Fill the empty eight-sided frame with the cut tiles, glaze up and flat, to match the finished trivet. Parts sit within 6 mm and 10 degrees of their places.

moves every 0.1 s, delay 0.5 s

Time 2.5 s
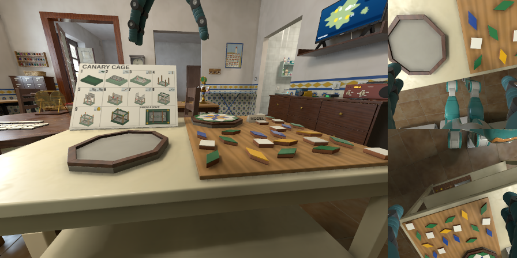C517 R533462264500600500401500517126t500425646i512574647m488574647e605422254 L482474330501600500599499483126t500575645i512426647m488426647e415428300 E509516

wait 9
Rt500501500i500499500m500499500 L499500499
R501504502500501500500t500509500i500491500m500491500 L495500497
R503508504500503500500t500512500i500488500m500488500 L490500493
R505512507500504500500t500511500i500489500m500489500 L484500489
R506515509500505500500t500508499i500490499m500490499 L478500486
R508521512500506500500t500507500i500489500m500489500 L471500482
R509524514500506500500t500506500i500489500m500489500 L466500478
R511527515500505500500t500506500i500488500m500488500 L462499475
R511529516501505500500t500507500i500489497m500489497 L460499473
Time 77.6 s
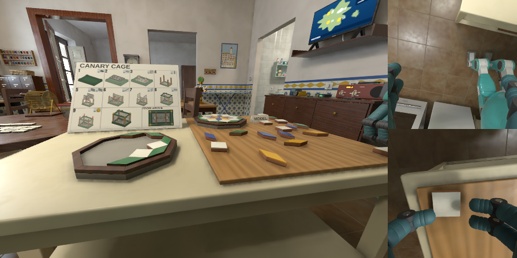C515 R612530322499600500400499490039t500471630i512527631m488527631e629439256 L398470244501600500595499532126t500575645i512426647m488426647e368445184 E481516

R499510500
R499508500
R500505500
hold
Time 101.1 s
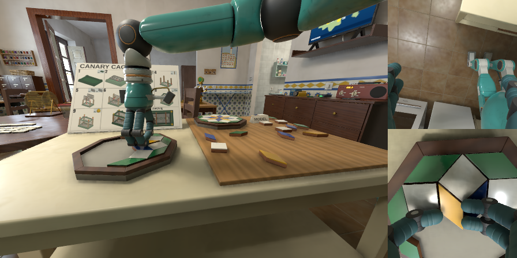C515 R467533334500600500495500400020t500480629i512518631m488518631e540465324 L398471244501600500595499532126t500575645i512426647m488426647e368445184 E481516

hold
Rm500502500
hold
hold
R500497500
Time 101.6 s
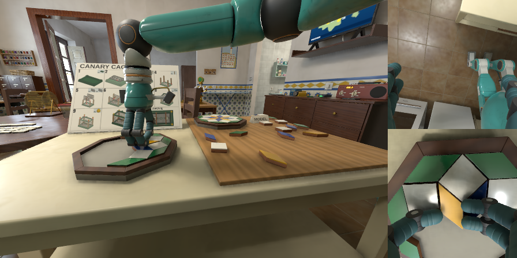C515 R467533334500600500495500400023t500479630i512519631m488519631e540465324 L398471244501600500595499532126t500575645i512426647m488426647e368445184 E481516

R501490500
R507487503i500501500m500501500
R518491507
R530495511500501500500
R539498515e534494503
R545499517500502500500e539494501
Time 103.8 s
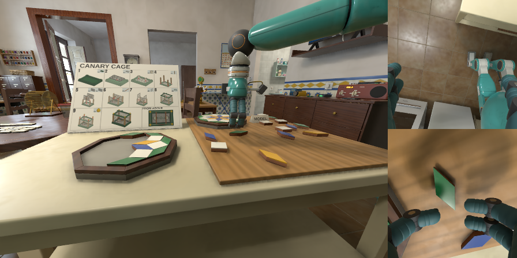C515 R532529359500600500488500401027t500477630i512522631m488522631e592458316 L398470244501600500595499532126t500575645i512426647m488426647e368445184 E481516

R500512499
R499512500
R499509500
hold
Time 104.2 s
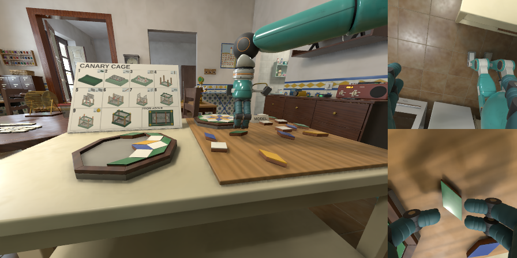C515 R535530360500600500487500401027t500477630i512522631m488522631e593459315 L398470244501600500595499532126t500575645i512426647m488426647e368445184 E481516

hold
hold
R500500501t500506500i500494500m500494500
hold
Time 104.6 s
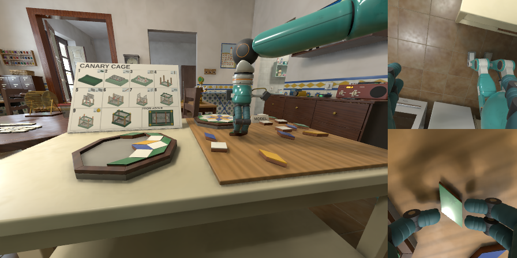C515 R535534360500600500487500401027t500477630i512522631m488522631e593461315 L398470244501600500595499532126t500575645i512426647m488426647e368445184 E481516

R500500500
Rt500499499i500499499m500499499
Rt500501498i500498498m500498498
Rt500502497i500498498m500498498
R500497500t500504498i500497499m500497499
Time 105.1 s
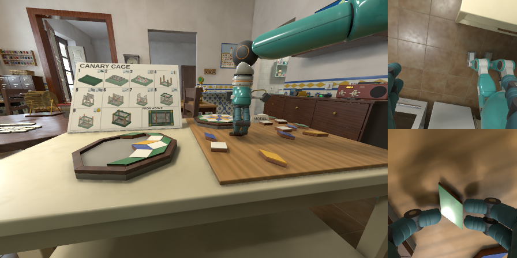C515 R535534360500600500487500401021t500480630i512519631m488519631e593461315 L398470244501600500595499532126t500575645i512426647m488426647e368445184 E481516

R500490500
R495484497500501500500t500505498i500496499e500490499
R487483492500503500500m500496498
R478486487500506500500t500506497i500495498m500495498
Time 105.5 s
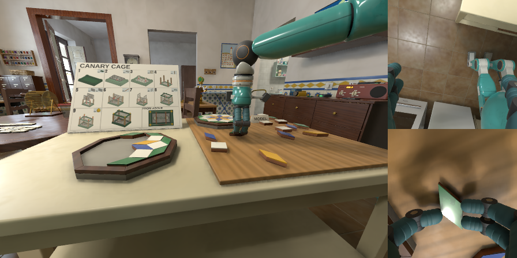C515 R535534360500600500487500401021t500480629i512518630m488517630e593461315 L398470244501600500595499532126t500575645i512426647m488426647e368445184 E481516

R469491483500508500500
R462496479500509500500
R457499477500509500500
R456499476499509500500e470499512
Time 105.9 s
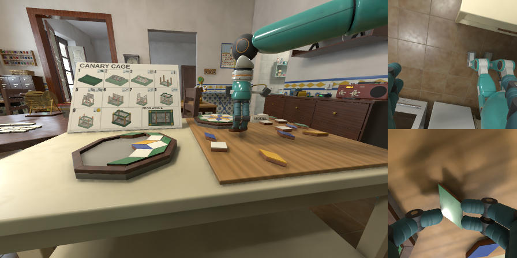C515 R534530359500600500486500401020t500480629i512518631m488518631e593459315 L398470244501600500595499532126t500575645i512426647m488426647e368445184 E481516

R456500475499509500500
R456500475500509500500
R456500474500509500500
R455500474499510500500
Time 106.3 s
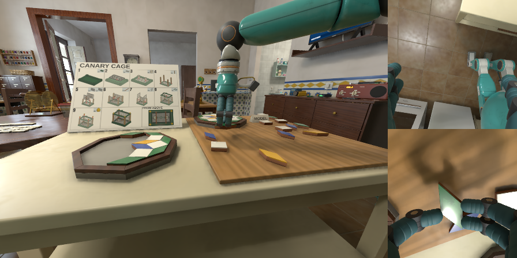C516 R522528355500600500473500404020t500480629i512518631m488517631e589460324 L402472250501600500595499532126t500575645i512426647m488426647e372447190 E481516

R456500475499510501500e460501506
R456500476500509501500e461498503
R456500475500509500500
R455500475500509500500
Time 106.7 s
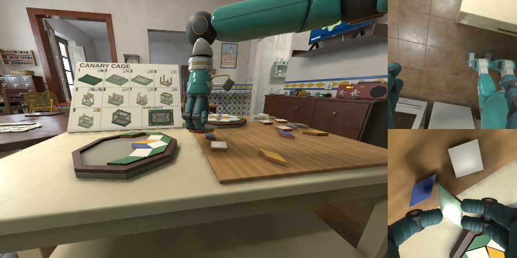C516 R502528344500600500460500408020t500480629i512518631m488517631e574460329 L402472250501600500595499532126t500575645i512426647m488426647e372447190 E481516

R455501475500510500500
R456499476500510501500
R459501476500509501500e458499492
R464502479500509500500e463500491
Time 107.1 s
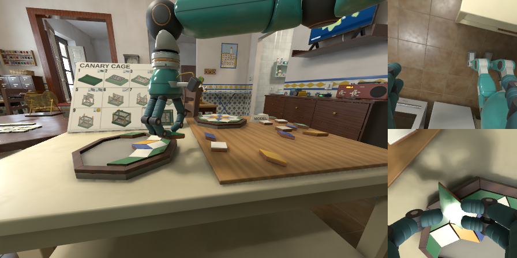C516 R479526329500600500447500415020t500480629i512518631m488517631e553458325 L398470244501600500595499532126t500575645i512426647m488426647e368444184 E481516

R469503483500509500500e469503491
R476504487500508501500e476503492
R484505491500506501500
R491505495500504500500
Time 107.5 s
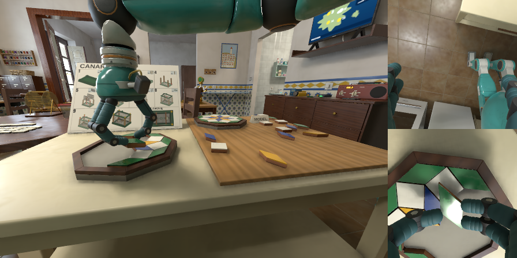C515 R460527318500600500436500423020t500480629i512518631m488517631e534460323 L398471244501600500595499532126t500575645i512426647m488426647e368445184 E481516

R496503498
hold
hold
hold
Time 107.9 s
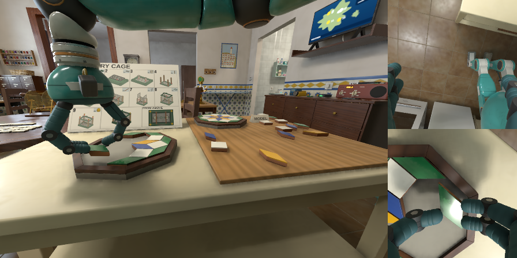C515 R449528312500600500427500432020t500480629i512518631m488517631e523460320 L398470244501600500595499532126t500575645i512426647m488426647e368445184 E481516

R501501501
R501504502
R501507502
R500509501
R500508499
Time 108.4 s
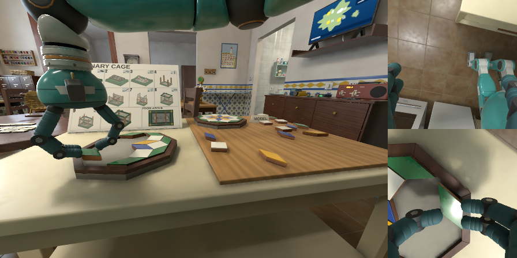C515 R448529312500600500426500433020t500480629i512518631m488517631e522461319 L398470244501600500595499532126t500575645i512426647m488426647e368445184 E481516

R500506498
R500503499
hold
hold
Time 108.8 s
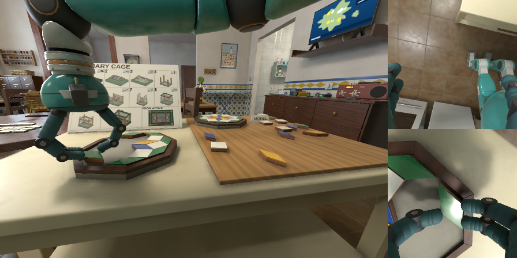C515 R448532312500600500426500433020t500480629i512518631m488517631e522463319 L398470244501600500595499532126t500575645i512426647m488426647e368445184 E481516

hold
Rt500503499i500497499m500498499
Rt500499500i500499500m500499500
Rt500498500i500502500m500502500
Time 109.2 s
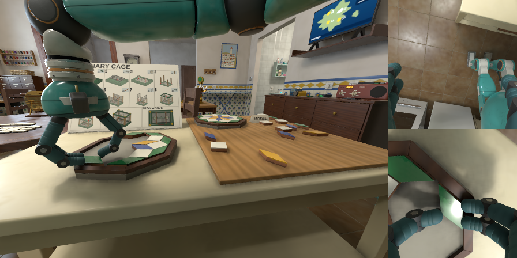C515 R448533312500600500426500433020t500480629i512518631m488517631e522464319 L398470244501600500595499532126t500575645i512426647m488426647e368445184 E481516

Rt500497500i500503500m500503500
Rt500498500i500504500m500504500
hold
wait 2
R500497500
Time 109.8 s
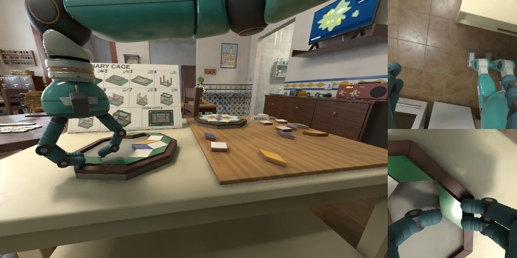C515 R448533312500600500426500433023t500478629i512519631m488519631e522464319 L398470244501600500595499532126t500575645i512426647m488426647e368445184 E481516

R500490500
R507487503
R518489508
R530493513500501500500
R538497517e538494511
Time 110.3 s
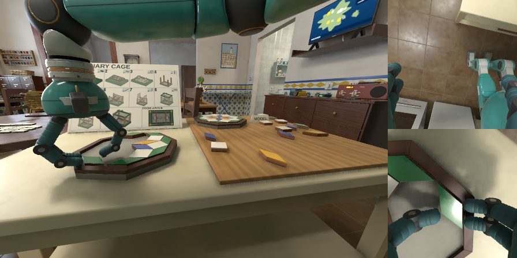C515 R448533312500600500426500433027t500477630i512521631m488521631e522463319 L398470244501600500595499532126t500575645i512426647m488426647e368445184 E481516

R545499520500502500500e544493510
R549500521
R551500522500501500500
R551500523500501500500
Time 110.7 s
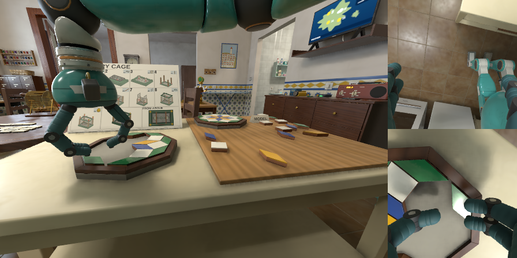C515 R455528315500600500426500433027t500477630i512521631m488521631e529461322 L398470244501600500595499532126t500575645i512426647m488426647e368445184 E481516

R551500523
R551501523499502499500e548495495
R552500523
R551500523500501500500
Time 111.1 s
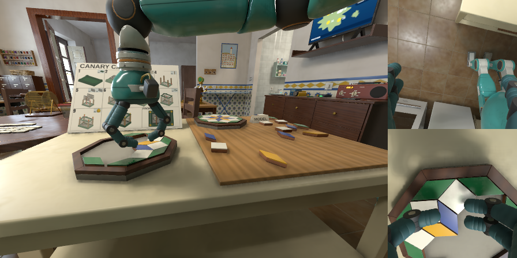C515 R476528324500600500424500435027t500477630i512521631m488521631e550460325 L398471244501600500595499532126t500575645i512426647m488426647e368445184 E481516

R551499523501501500500
R551500523500502499500
R551500523500502499500e535494484
R551500523e533493483
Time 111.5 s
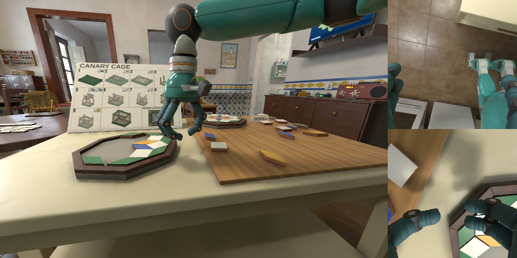C515 R498528334500600500423500436027t500477630i512521631m488521631e571458323 L398471244501600500595499532126t500575645i512426647m488426647e368445184 E481516

R551500523500501500500e531495482
R551501523500502500500e528497482
R551500524e524496483
R551500523500501500500
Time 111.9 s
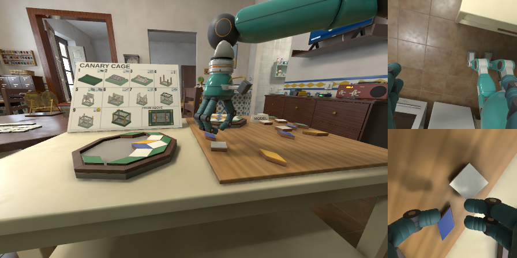C516 R525530349500600500421500438027t500477630i512521631m488521631e593458322 L402472250501600500595499532126t500575645i512426647m488426647e372447190 E481516

R551500523500502500500
R551500523
R551500523501501500500
R551500523501501500500
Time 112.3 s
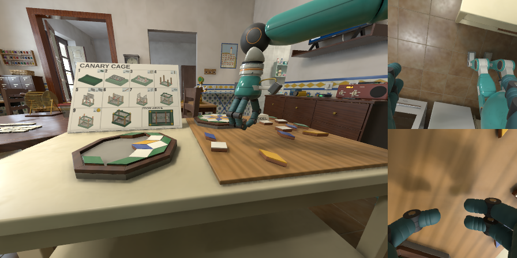C515 R543528353500600500420500440027t500477630i512521631m488521631e601455309 L398470244501600500595499532126t500575645i512426647m488426647e368445184 E481516

R551500523500502499500
R551500523500502499500e500500500
R550500523
R548500522501501500500
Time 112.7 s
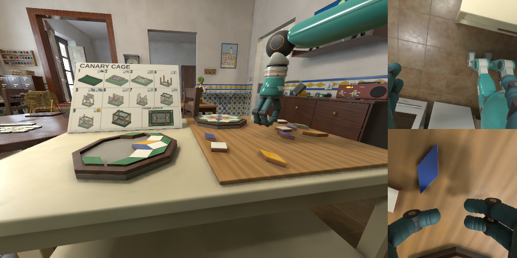C515 R565528363499600500419499441027t500477630i512521631m488521631e608455304 L398471244501600500595499532126t500575645i512426647m488426647e368445184 E481516

R542502519
R536503516501501499500
R528504512501502499500
R519505509
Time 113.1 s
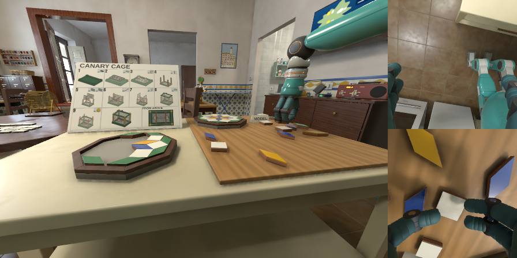C515 R585528372500600499418499443027t500477630i512521631m488521631e609455303 L398470244501600500595499532126t500575645i512426647m488426647e368445184 E481516

R512504506
hold
hold
hold
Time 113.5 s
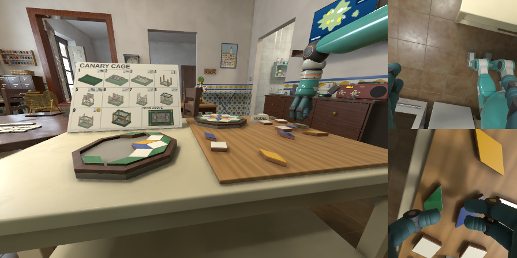C515 R603529380500600500417500445027t500477630i512521631m488521631e606459306 L398470244501600500595499532126t500575645i512426647m488426647e368445184 E481516

R500505502500501500500
R501510503
R500511502
R500509501
